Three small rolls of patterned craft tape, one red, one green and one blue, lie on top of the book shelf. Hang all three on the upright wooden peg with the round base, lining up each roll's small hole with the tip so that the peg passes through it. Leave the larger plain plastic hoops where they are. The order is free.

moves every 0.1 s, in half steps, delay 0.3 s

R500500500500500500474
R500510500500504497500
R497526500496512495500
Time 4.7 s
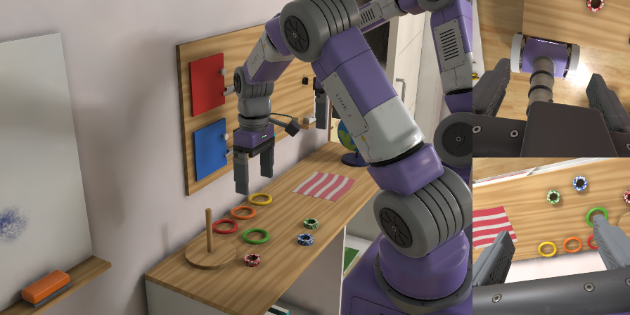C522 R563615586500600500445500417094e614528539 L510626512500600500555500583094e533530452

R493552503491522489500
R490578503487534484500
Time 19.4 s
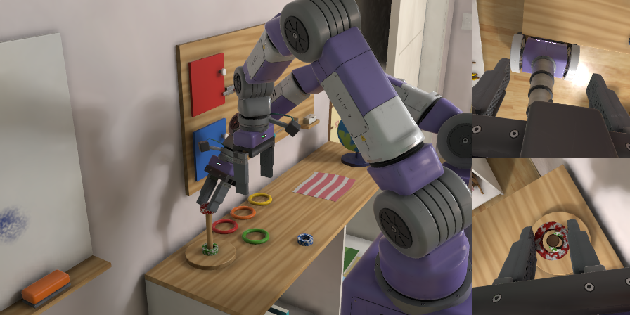C522 R478662553453581465440500580038e561571547 L510626513500600500555500583094e533530451

R500568500
R500556500
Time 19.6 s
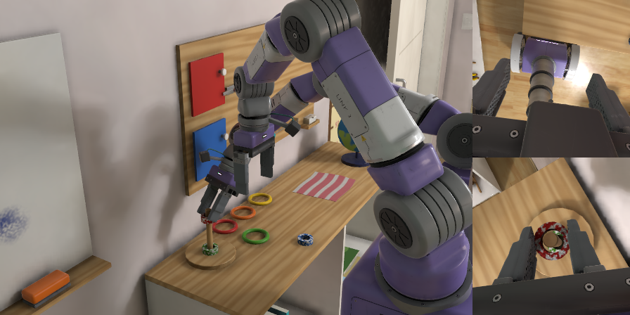C522 R478670553453581465440500580038e560577548 L510626512500600500555500583094e533530451

R500536500
R500520500500500500530
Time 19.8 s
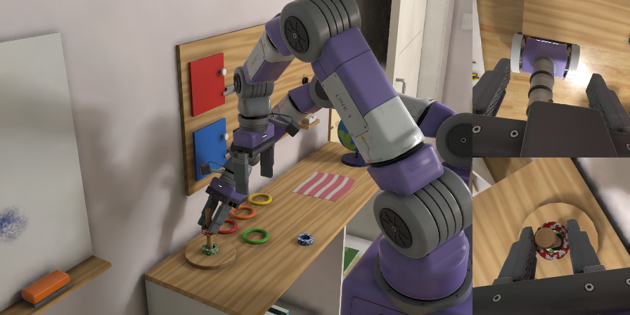C522 R478678553453581465441500580038e559583549 L510626513500600500555500583094e533530451

R500510500
hold
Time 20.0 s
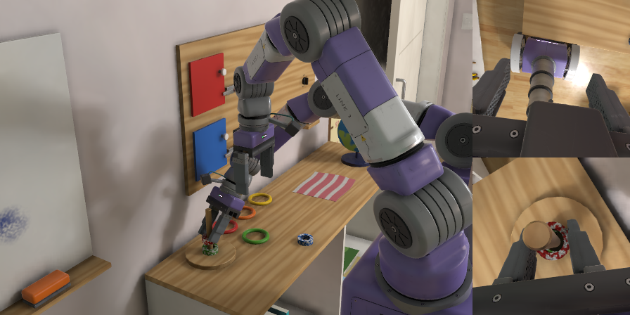C522 R478685553453581465441500580038e558588549 L510626513500600500555500583094e533530451

hold
R500500500
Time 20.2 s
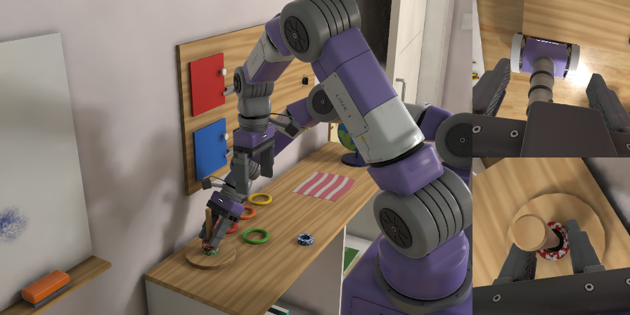C522 R478687553453581465441500580038e558591549 L510626513500600500555500583094e533530451

hold
hold
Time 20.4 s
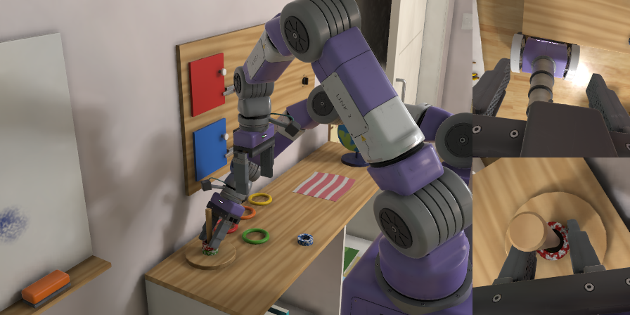C522 R478688553453581465441500580044e558591549 L510626513500600500555500583094e533530451

hold
hold
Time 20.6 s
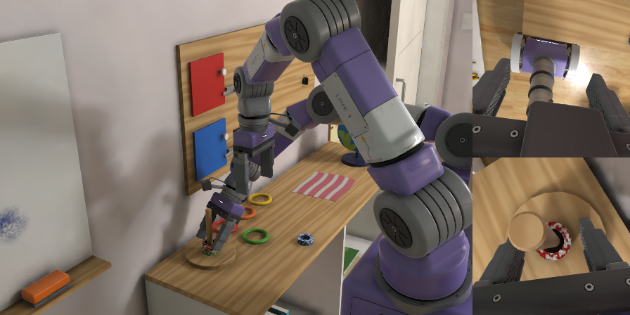C522 R478688553453581465441500580068e558591549 L510626513500600500555500583094e533530451

R508490506
R521480515
R536464528
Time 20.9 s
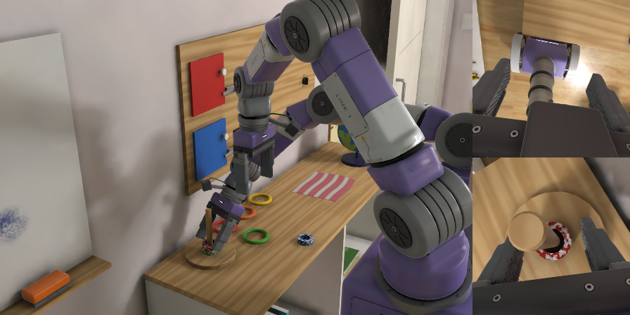C522 R478688553453581465441500580068e558591549 L510626513500600500555500583094e533530451

R552452537500498500500
R568450538500492500500
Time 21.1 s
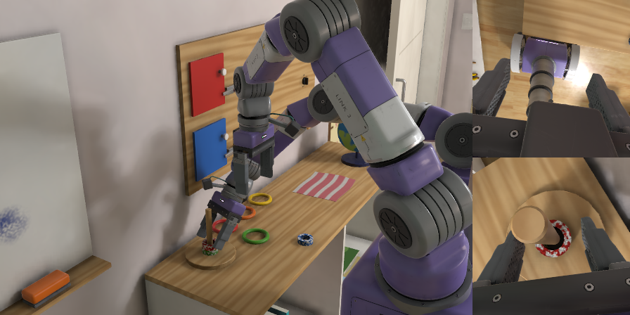C522 R479686554453581466441500580068e558590550 L510626513500600500555500583094e533530452

R581458535498486499500
R588470528498484499500
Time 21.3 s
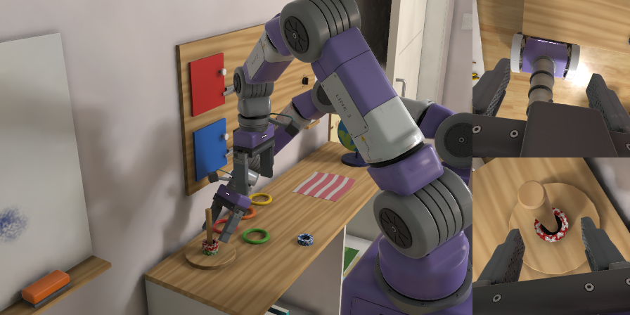C522 R484682557453581466441499580068e561586552 L510626513500600500555500583094e533530451

R593480521500484500500
R596490514500484500500
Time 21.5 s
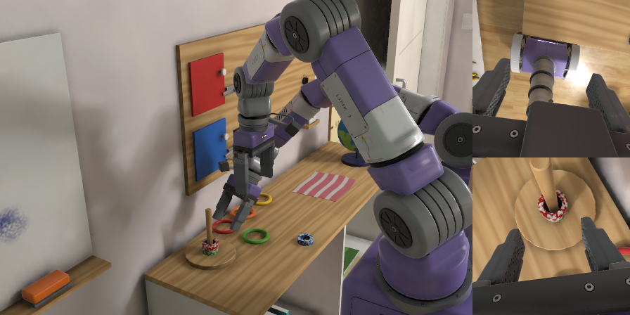C522 R492677561454581464437499578068e566579556 L510626512500600500555500583094e533530451

R599498509498484499500
R600502507498482499500
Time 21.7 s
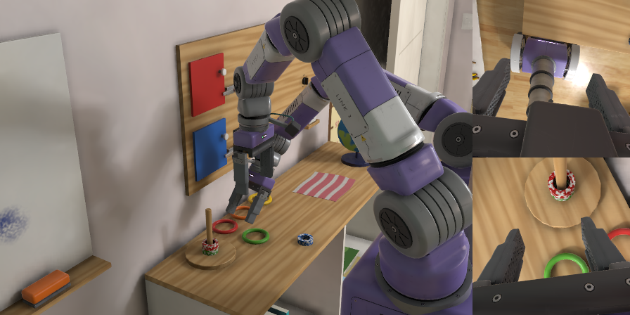C522 R502674564456581461433500574068e572574559 L510626513500600500555500583094e533530451

R597506508498482499500
R593520507500484500500
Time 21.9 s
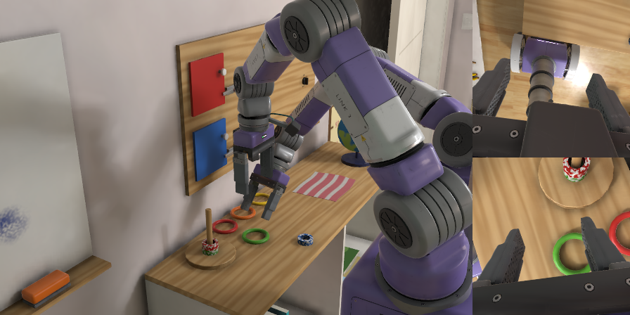C522 R513673565459581458429499570068e579571562 L510626513500600500555500583094e533530451

R587534508500486500500
R570544505500486500500
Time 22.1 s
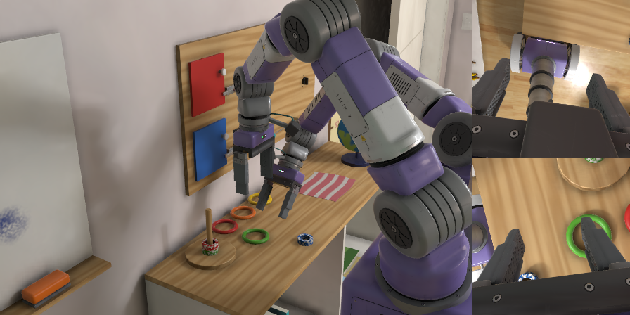C522 R524673566461581455424500565068e585568564 L510626513500600500555500583094e533530451

R549546503498488499500
R529538504
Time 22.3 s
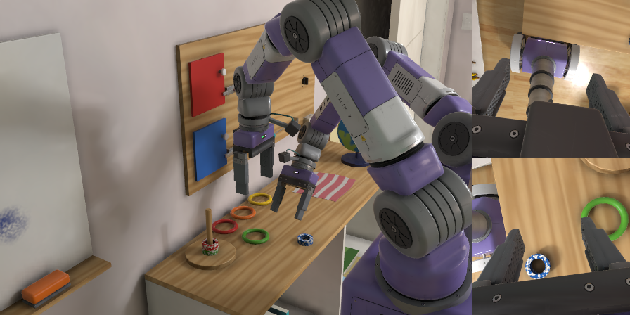C522 R534676567464581453420499561068e590568566 L510626512500600500555500583094e533530451

R515524503501498498500
R507510500
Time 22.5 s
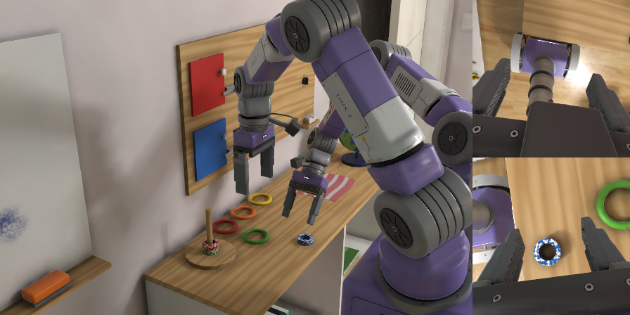C522 R541681567466581451417499556068e593570569 L510626513500600500555500583094e533530451

hold
hold
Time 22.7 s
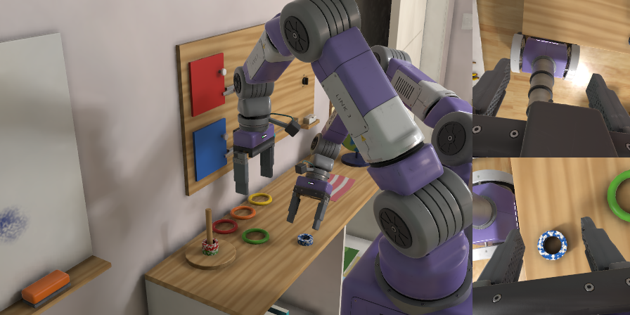C522 R544685567467581451417500555068e594574570 L510626513500600500555500583094e533530451

hold
R500512500
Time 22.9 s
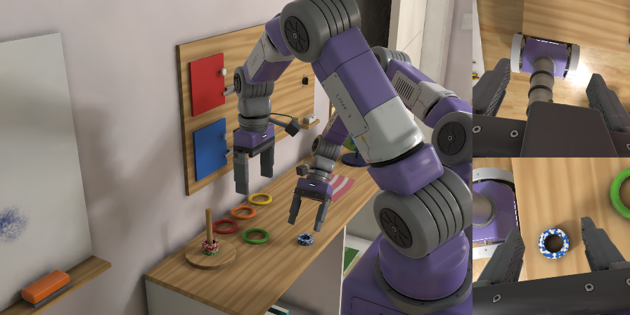C522 R545685567468581451416500555068e594574570 L510626513500600500555500583094e533530451

R502526501
R503538500
R503540500
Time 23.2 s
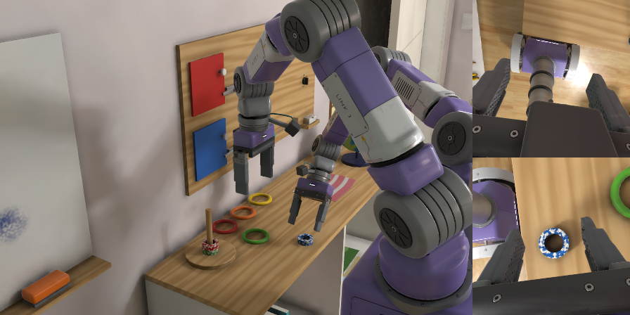C522 R545685567468581451416500555068e594574570 L510626513500600500555500583094e533530451

R503532500
R500518500500500500467
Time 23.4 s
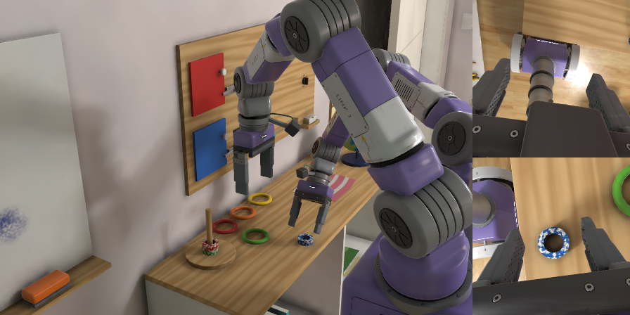C522 R545688567468581451416500555068e594577571 L510626512500600500555500583094e533530451

R500508500
R500504500
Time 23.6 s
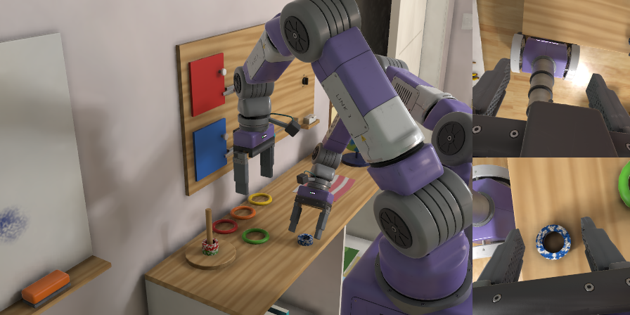C522 R545692567468581451416500555068e593580572 L510626513500600500555500583094e533530451

hold
hold
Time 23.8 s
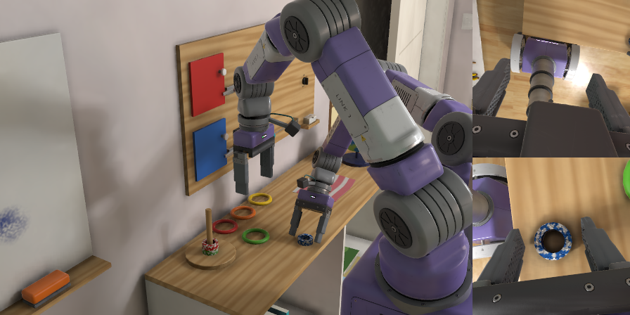C522 R545695567468581451416500555068e593582572 L510626513500600500555500583094e533530451

hold
hold
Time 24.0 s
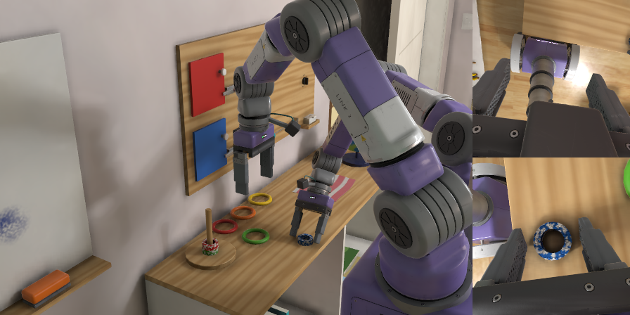C522 R545695567468581451416500555056e593583572 L510626512500600500555500583094e533530451

hold
R500500500500500500495
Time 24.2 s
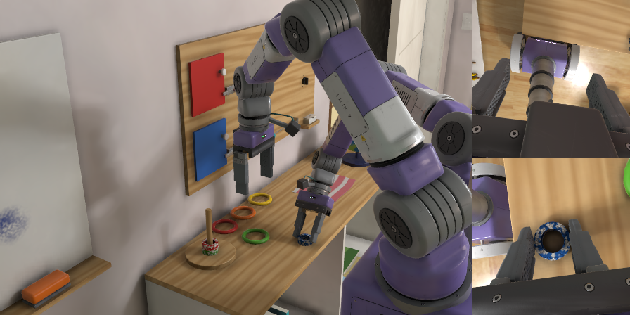C522 R545695567468581451416500555041e593583572 L510626513500600500555500583094e533530451

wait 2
R498486499
R496468499500502500500
R487442498500504500500
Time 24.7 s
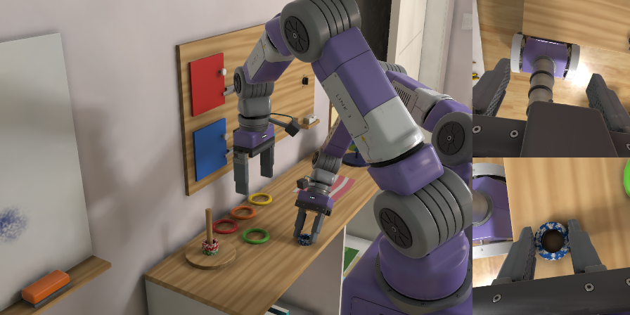C522 R545695567468581451416500555040e593583572 L510626513500600500555500583094e533530451

R477422494500508500500
R463418491500510500500
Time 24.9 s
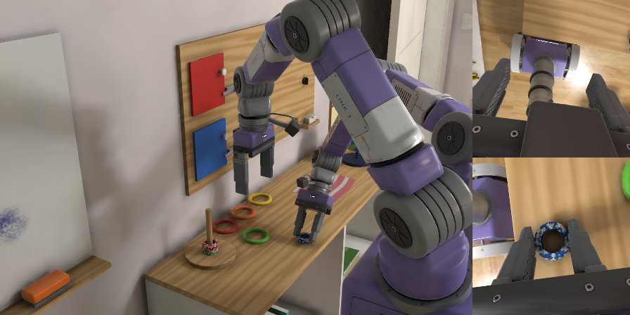C522 R545693567468581451417500555040e593582572 L510626513500600500555500583094e533530451

R446422486500512500500
R433430484500512500500
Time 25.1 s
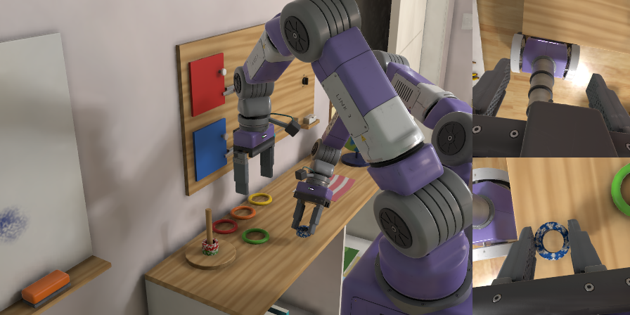C522 R544688567467581452417500556040e593577571 L510626513500600500555500583094e533530451

R426438484499512502500
R422442482499512502500
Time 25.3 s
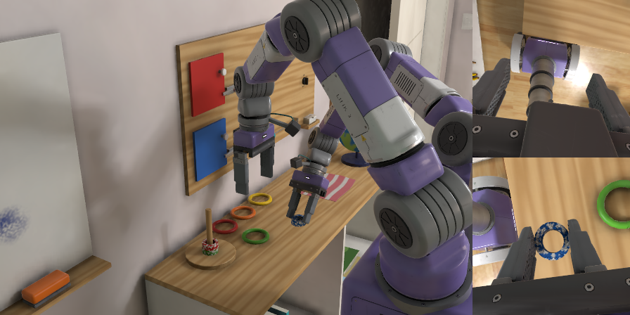C522 R539677566465581454420500560040e593569568 L510625512500600500555500583094e533530451

R421442483500512500500
R417446483500512500500
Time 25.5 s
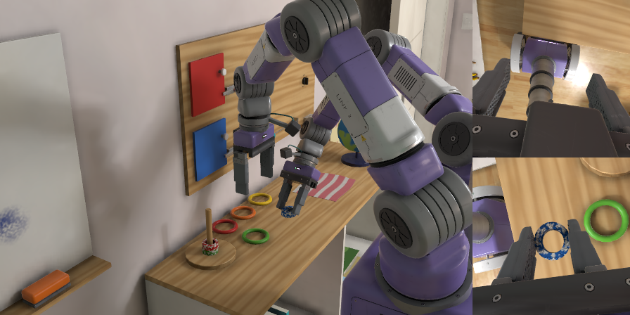C522 R531669564462581455423500564040e591563565 L510626513500600500555500583094e533530452

R415454479500512500500
R412468479500512500500
